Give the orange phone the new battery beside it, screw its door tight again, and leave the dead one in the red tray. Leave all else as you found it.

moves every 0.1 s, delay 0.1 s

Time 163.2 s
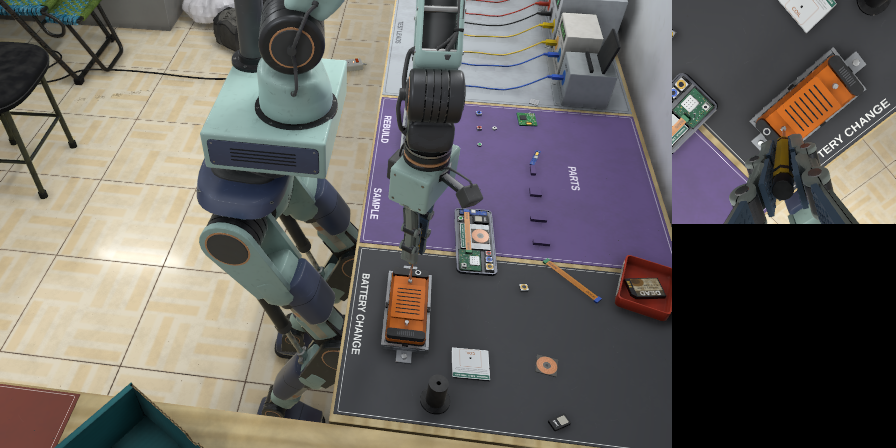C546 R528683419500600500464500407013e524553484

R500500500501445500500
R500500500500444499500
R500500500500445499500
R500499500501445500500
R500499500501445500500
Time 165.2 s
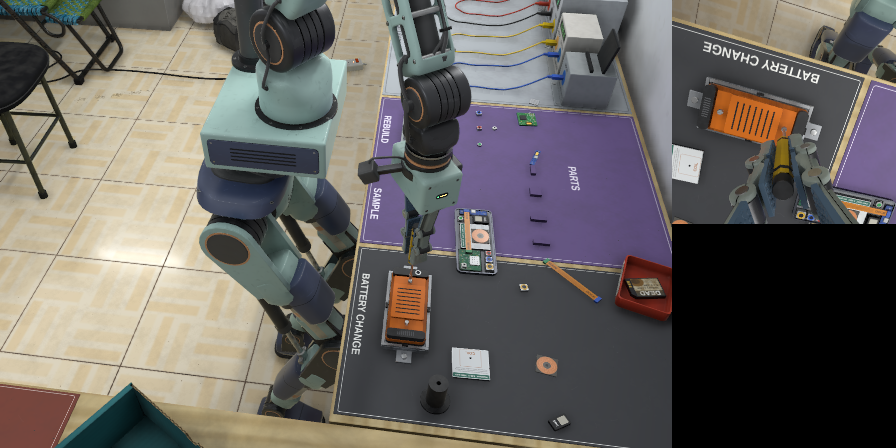C546 R528683419500600500451500587013e499546468

R499500501500444500500
R500500500500446499500
R500500500500444499500
R500500500500446500500
R500500500500457500500
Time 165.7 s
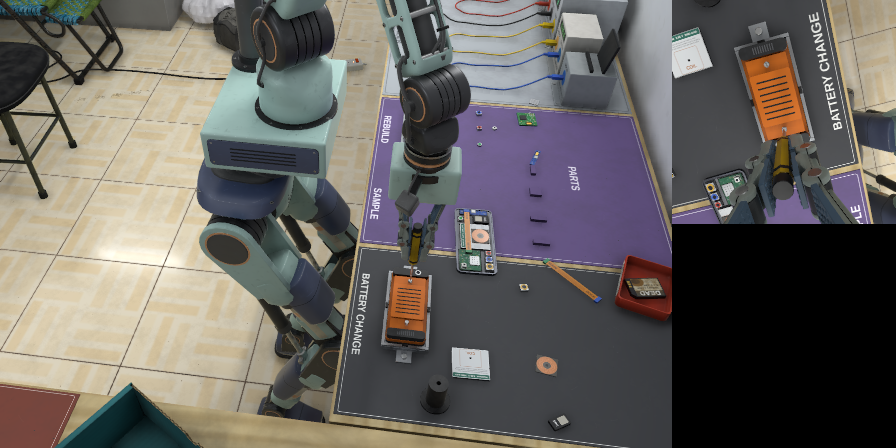C546 R528683419500600500400500502013e496546466

R500500500501472500500
R500500500501485500500
R500500500500495500500
hold
hold
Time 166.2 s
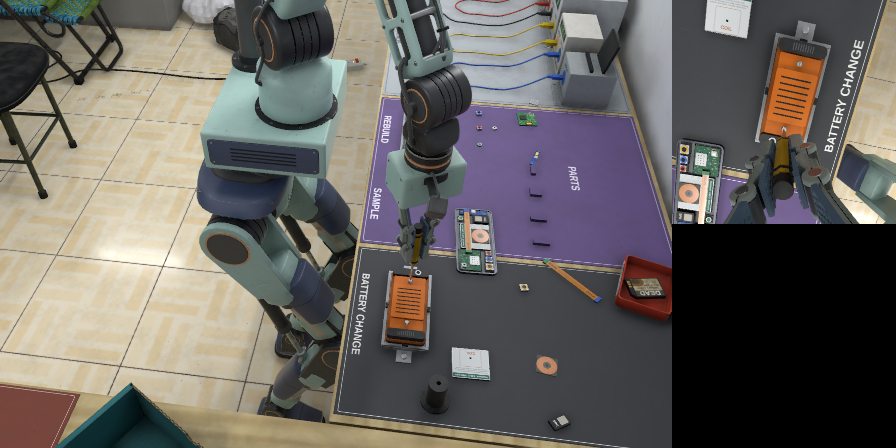C546 R528683419500600500406500466013e494546465

R500501500
R500503500
R500504500
R500503500
hold
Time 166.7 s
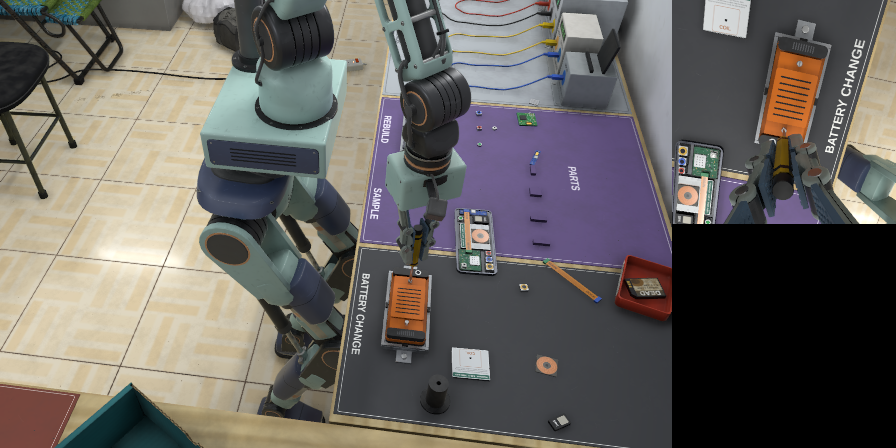C546 R528684419500600500406500466013e495546464

hold
R500501500500509500500
R500501500500520500500
R500501500500534500500
R500501500500546500500
R500501500500552500500
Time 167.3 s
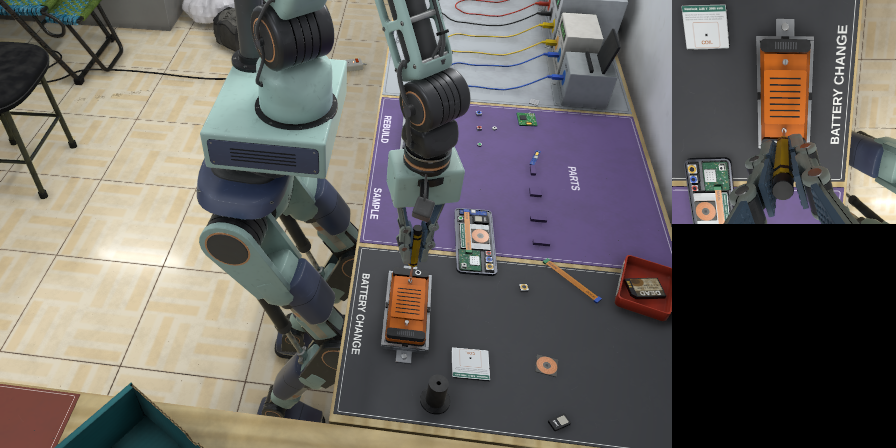C546 R528684419500600500400500494013e496546465

R500501500500553501500
R500501500500553501500
R500501500500553501500
R500501500500553500500e511501506
R500501500500554500500
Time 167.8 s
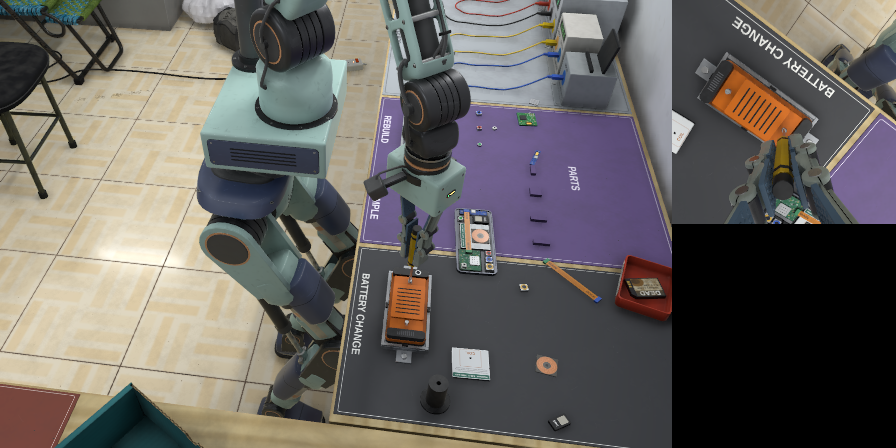C546 R528684419500600500447500585013e500546468

R500501500499553501500
R500501500500552501500
R500501500500552500500
R500501500500553500500
R500501500500554500500
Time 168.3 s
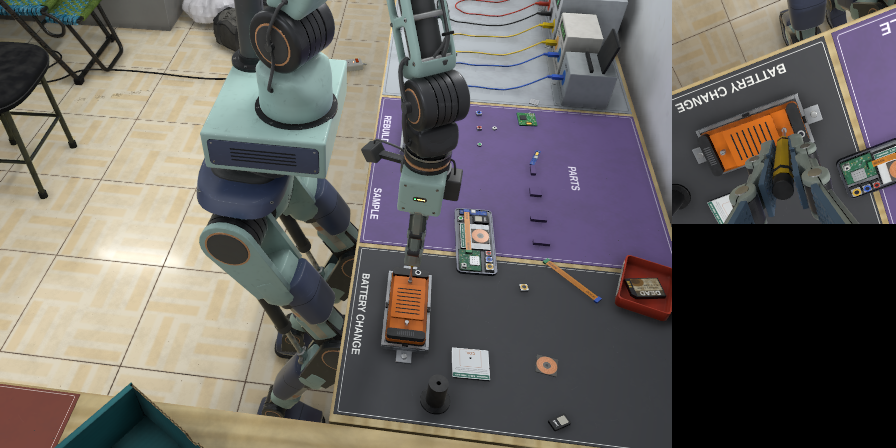C546 R528684419500600500541500591013e504547471

R500501500500553501500
R500501500500552501500
R499501500499553500500
R499501500499553500500
R500501500500553500500
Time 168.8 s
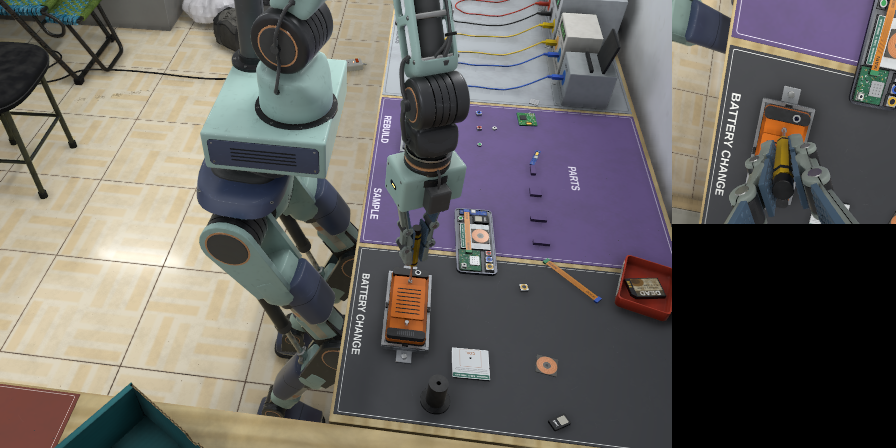C546 R528684419500600500599500516013e509548474

R500501500500552501500
R500501501500552501500
R500502501500553500500
R500502500500552500500e519507509
R500502500500550501500
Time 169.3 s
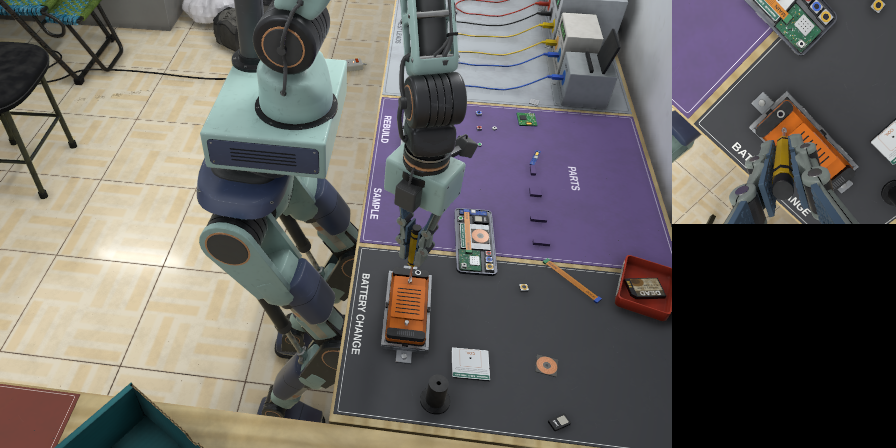C546 R527684419501600500568500426013e516550478

R500503501500545501500
R500503501499537501500
R500503501500530501500
R500503500500527501500
R500503500500526500500
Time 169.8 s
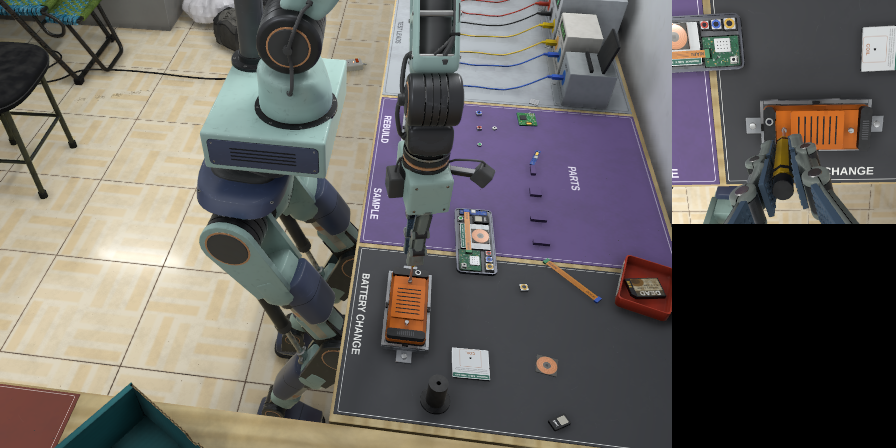C546 R528684419500600500507500400013e522553481

R500503500500526500500
R500503500500526501500
R501503500500527501500
R500503501499527501500
R500503500500526500500
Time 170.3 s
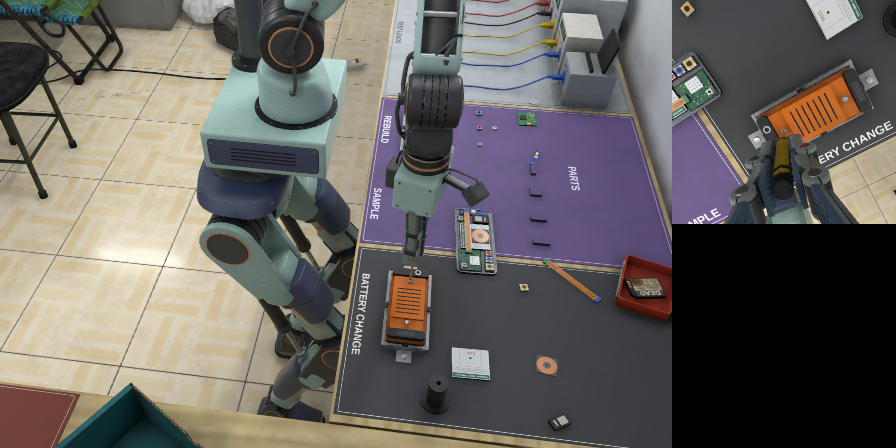C546 R528684419500600500454500411013e529557485

R500503500500526500500
R500503500500523501500
R501503500500519501500
R500503500500511500500
R500503500500504500500
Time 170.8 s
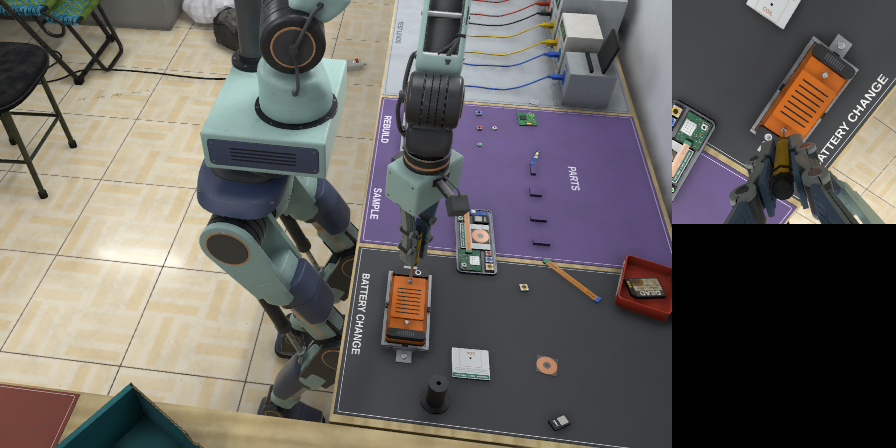C546 R528684419500600500423500437013e534560487

hold
hold
R500502500500496500500
R500500500500492500500
R500496500500493500500
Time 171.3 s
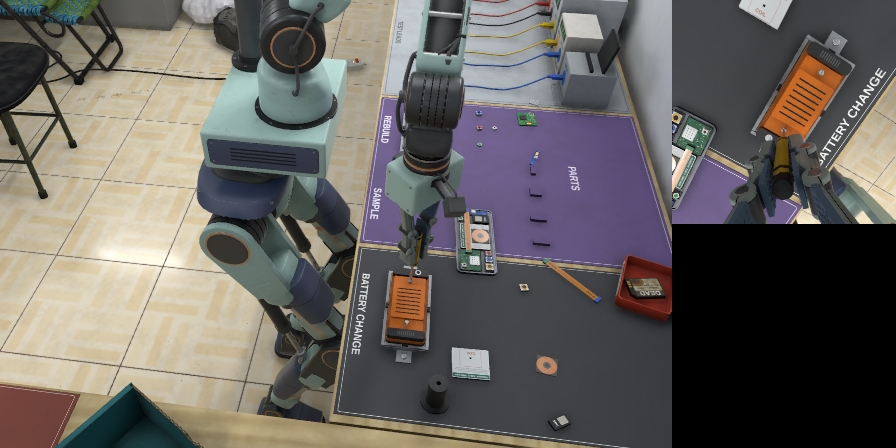C546 R528684419500600500423500436013e534560487

R500493500500495500500
R499493497500486500500
R499496493500473500500
R498498488500460500500
R498499486500451500500
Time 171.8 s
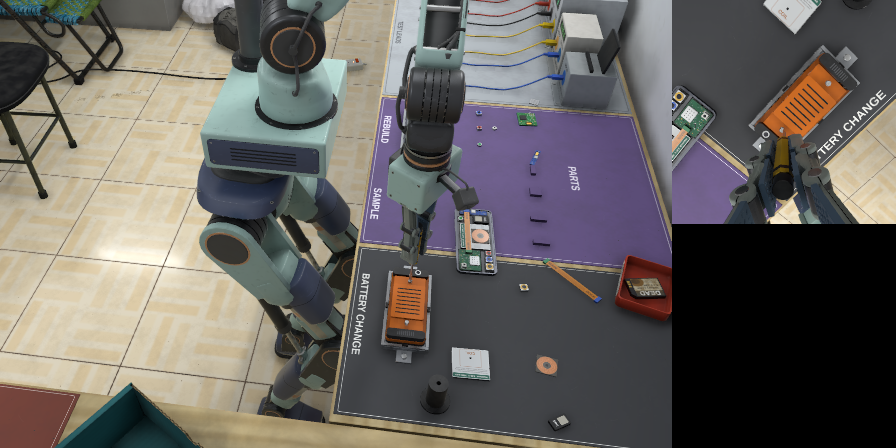C546 R527682418500600500442500419013e530557486

R498498485500447500500
R498498485500447499500
R498498485500446499500
R497498485500446500500
R498499485500446500500
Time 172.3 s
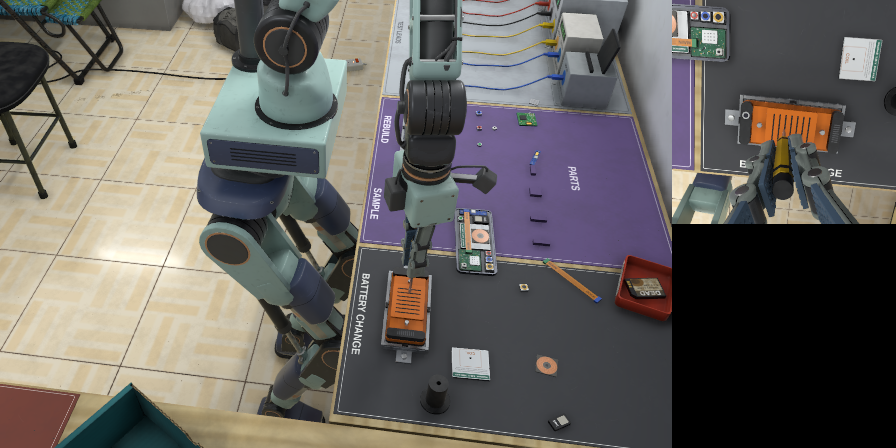C546 R526681410500600500534500406013e520553475

R498500484500447500500
R498501481500449500500
R497503481500450499500
R498504485500462499500
R498503489500475500500
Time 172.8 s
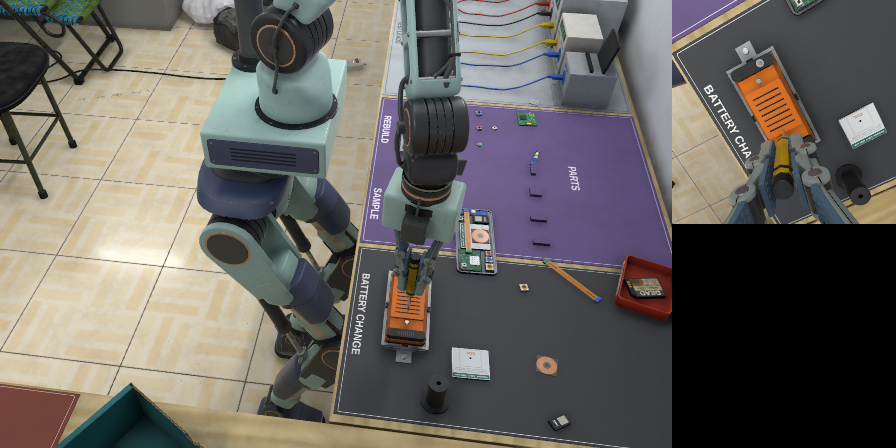C546 R525681401500600500597500475013e515552465

R499502495500488500500
R500501499500496500500
hold
hold
R500501500
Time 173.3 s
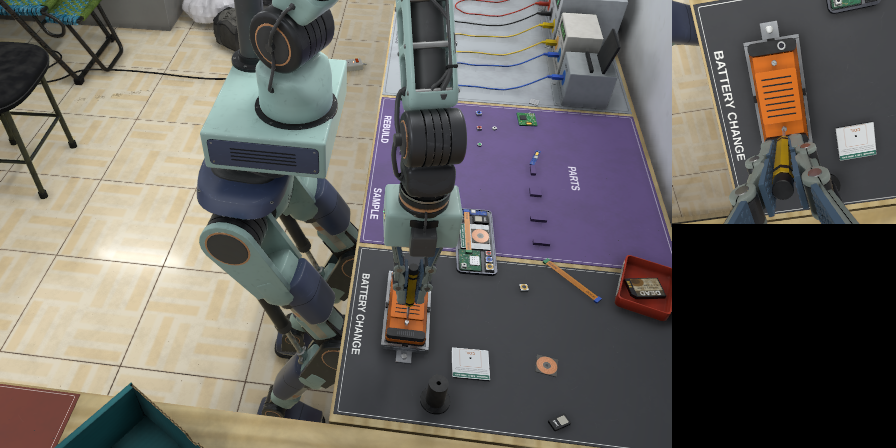C546 R525682398500600500600500498013e514553462

R500503500
R500504500
R500503500
R500502500
R500501500
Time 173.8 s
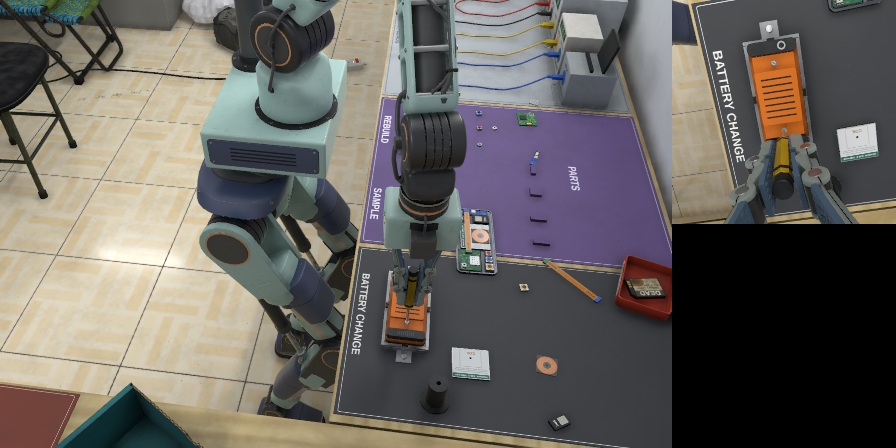C546 R525683398500600500600500498013e514554461

hold
hold
R500501500500509500500
R500501500500520500500
R500501500500535501500e515505505
R500501500500546501500
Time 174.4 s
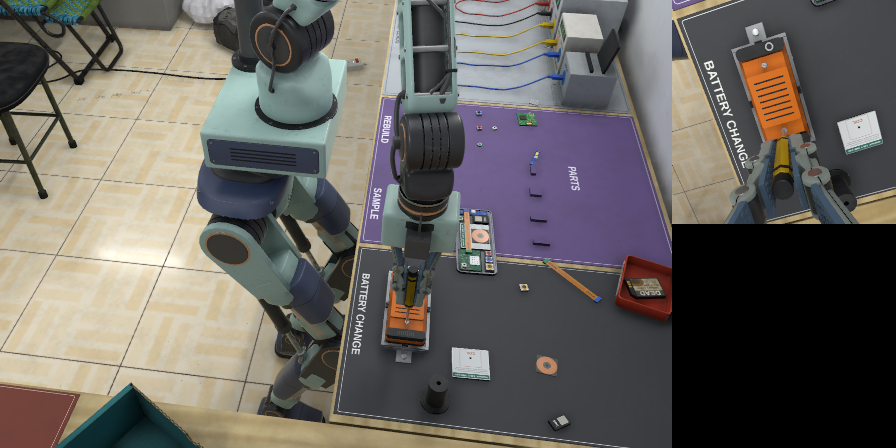C546 R525683398500600500595500470013e517554462

R500501500500552501500
R500501500499554500500
R500501501499554501500
R500501501500554501500
R500501500500553501500
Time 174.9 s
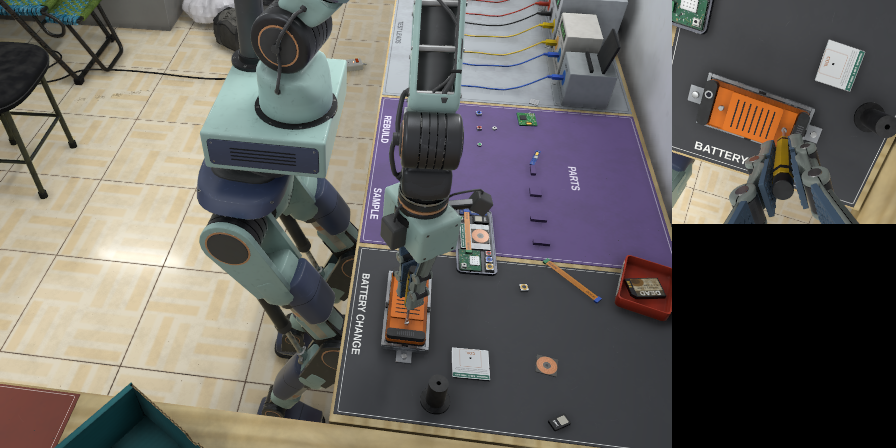C546 R525683398500600500528500404013e526558466

R500501500500553501500
R500501500500553501500e524516509
R500501500499553500500
R500501500499553501500
R501500500500553501500
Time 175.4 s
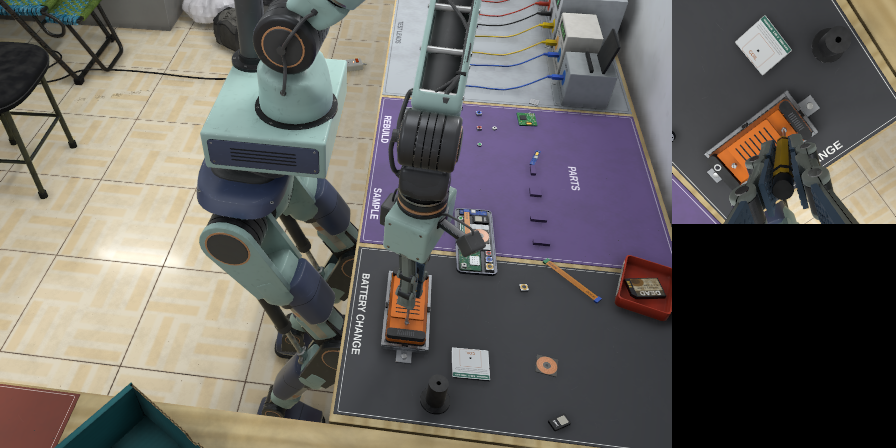C546 R525684398501600500443500418013e535564469

R501500500500553501500
R500500500500550500500
R500500500500540500500
R500500500500527500500
R500500500500514501500
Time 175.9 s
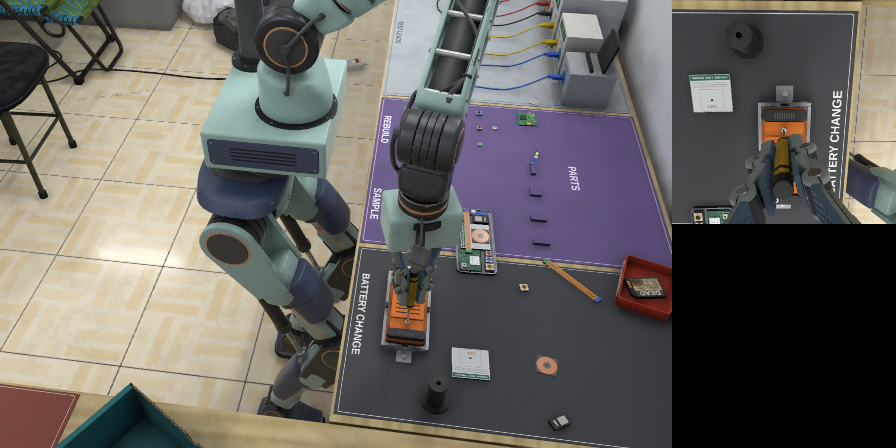C546 R525684398501600500400501494013e545573473

hold
hold
R500498500500496500500
R500496500500489500500
R500496500500473500500
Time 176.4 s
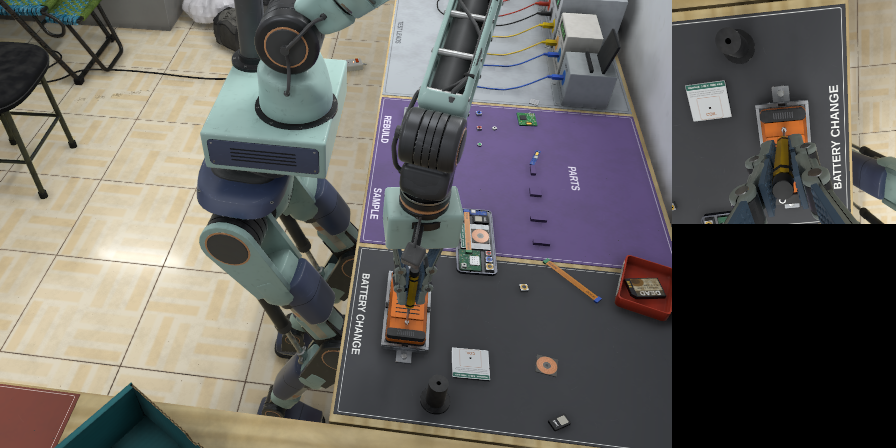C546 R525683398500600500400500490013e545573473

R500499500500458499500
R499500500500449499500e483484494
R499500500500446500500
R500499500500445500500
R500499500500444500500
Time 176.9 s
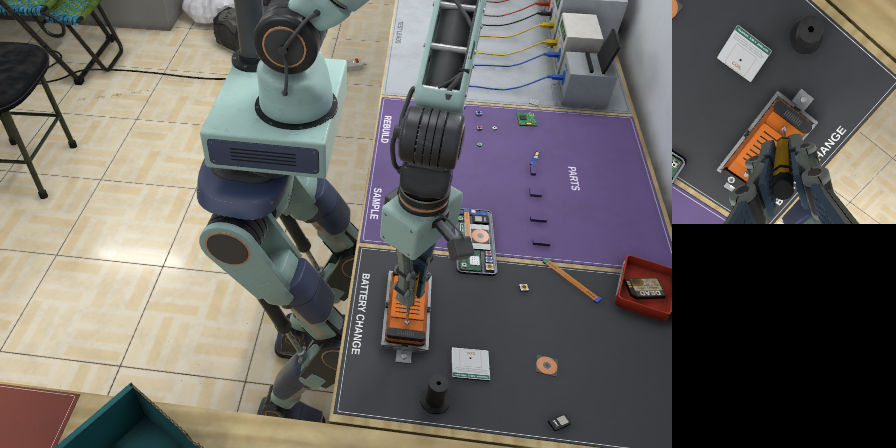C546 R525682398500600500447500415013e536564470

R500500500500445500500
R500500500500445500500
R500500500501445500500
R499499500501445500500
R500499499500445499500
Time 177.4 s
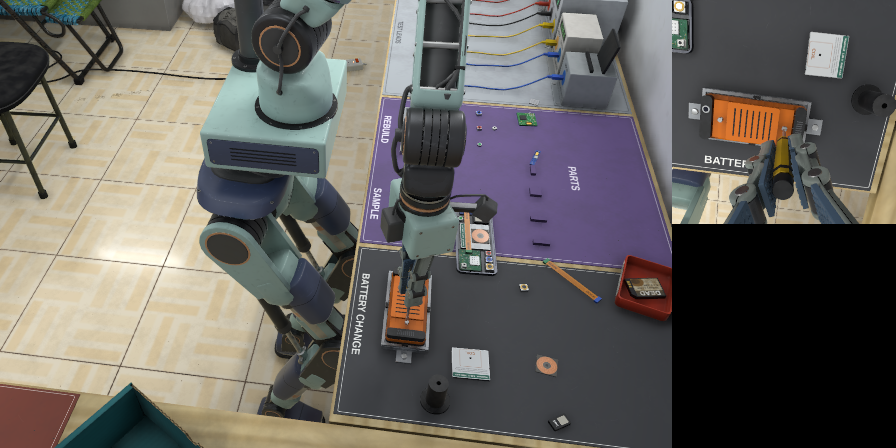C546 R525682398499600500537500407013e526558467

R500500500500445499500
R500500500501445500500
R500500500501444500500
R500500499500445500500
R500500500500445499500
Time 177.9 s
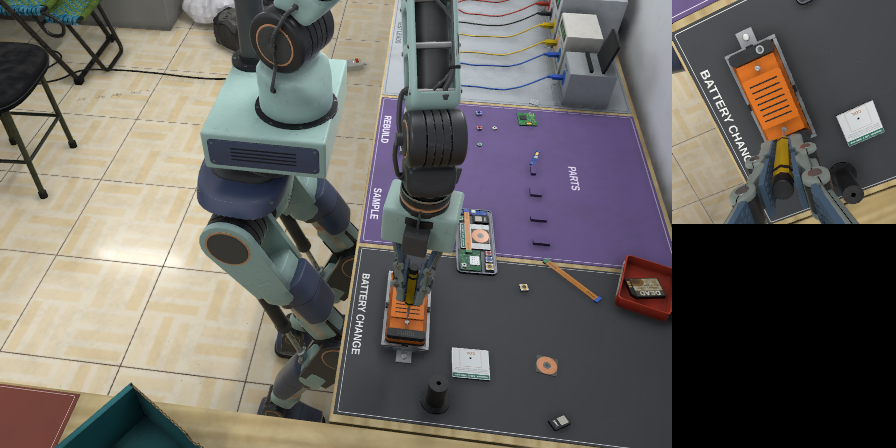C546 R525682398500600500599500484013e516554463

R500500500500444499500
R500500500500444500500
R500499500500445500500
R501499500501445500500
R500500500501444500500
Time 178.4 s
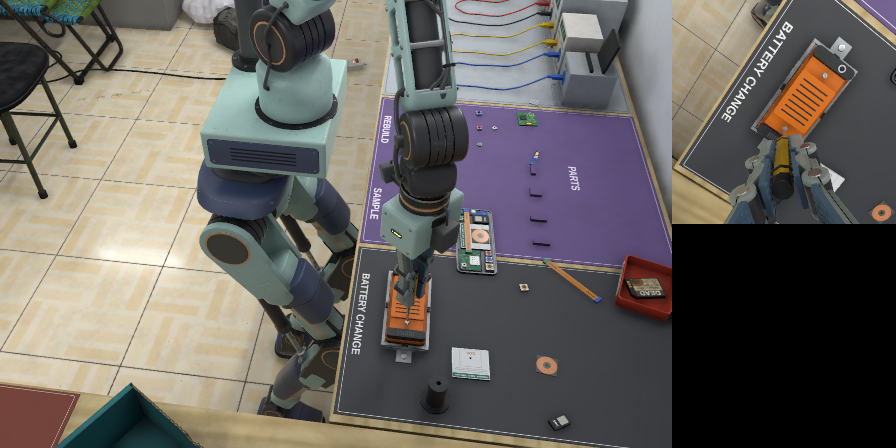C546 R525682398500600500556500583013e507551459

R500500500500445500500
R500500501500444499500
R500500500500445499500
R500500500500444500500e493500496
R501500500500445500500
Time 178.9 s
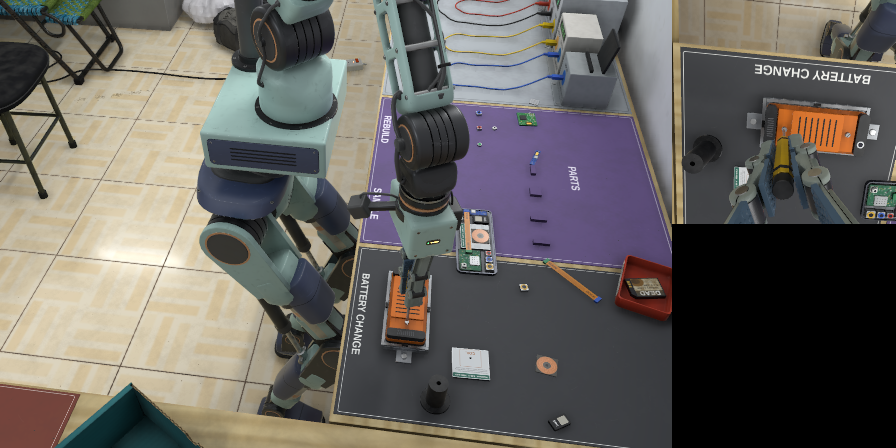C546 R525682398500600500458500591013e501551456

R501500500500444500500
R500500500500445500500
R500500500501445500500
R500500501501447500500
R500500500500459499500
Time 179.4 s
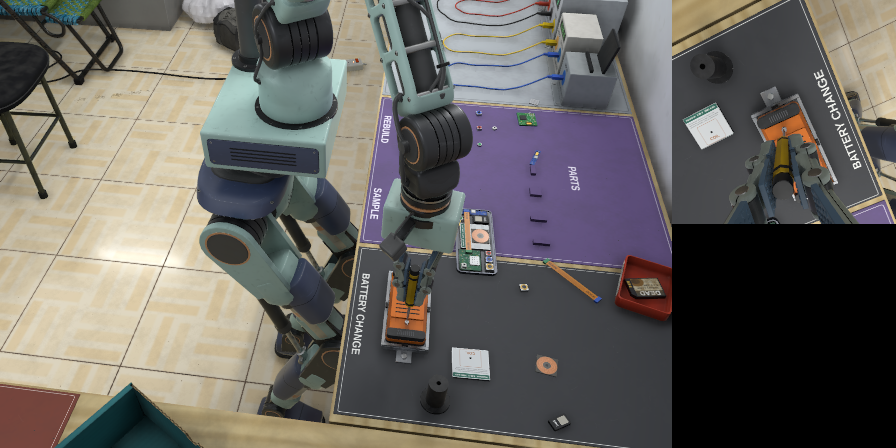C546 R525682398500600500401500511013e496551453

R499500500500471499500
R499500500500485500500
R500500500500495500500
hold
hold
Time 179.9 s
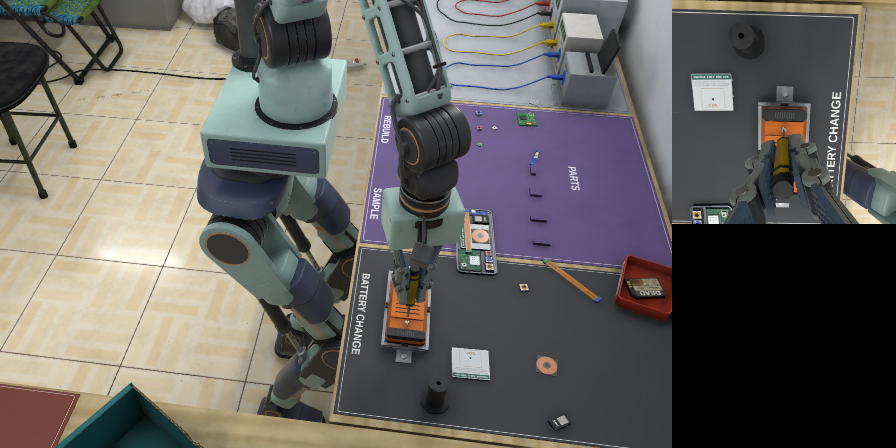C546 R525682398500600500401500484013e494551452

R500501500
R500503500
R500504500
R500503500
R500502501
hold
